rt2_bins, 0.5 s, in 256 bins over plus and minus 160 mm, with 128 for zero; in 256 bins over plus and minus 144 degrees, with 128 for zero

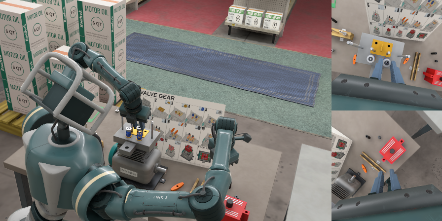R 483 -278 262, 14 8 -99, -10 -99 -9, 18. L 371 80 283, 32 19 -93, 51 -86 0, 21. Base. Camera -332 -964 1165, 53 66 -54, 80 -60 5

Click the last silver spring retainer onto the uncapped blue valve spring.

0 128 128 128 128 128 128 214 128 129 112 127 127 128 255 128 128 128
